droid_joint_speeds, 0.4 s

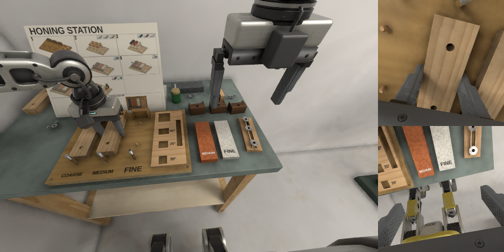R joints 116 42 -82 120 -61 101 -98, 316 -130 225, 0 0 -100, 0 -100 0, 110. L joints 107 50 -114 110 -84 76 58, 418 213 37, 0 0 -100, -1 100 0, 47. Torso joints 391. Base. Head -5 48. Camera 118 -7 381, 66 -6 -75, -9 -100 0

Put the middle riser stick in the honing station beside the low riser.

[0.00, 0.00, 0.00, 0.00, 0.00, 0.00, 0.00, 0.00, -0.02, 0.00, -0.01, 0.00, -0.02, -0.02, 0.00, 0.48, 0.000, 0.000, 0.000, 0.000, 0.00, 0.00]
